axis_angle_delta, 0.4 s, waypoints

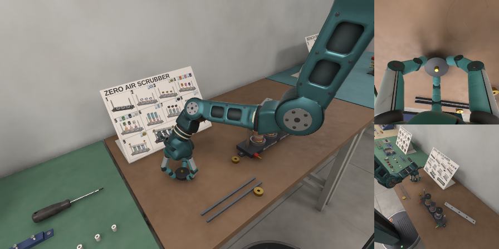R 392 200 823, 0 0 -100, -28 -96 0, 46, tips 0 -31 152, 27 16 152, -26 15 152. Base. Camera -55 435 1336, 72 -44 -53, -56 -83 -8

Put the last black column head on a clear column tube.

position: 0.1 -0.3 1.6; rotation: 0.11 -0.20 -0.97 0.3; gripper: 3.1; thumb: 0.0 1.0 -0.3; index: -1.3 -0.7 -0.5; middle: 1.3 -0.7 -0.5
base: 0.0 0.0 0.0
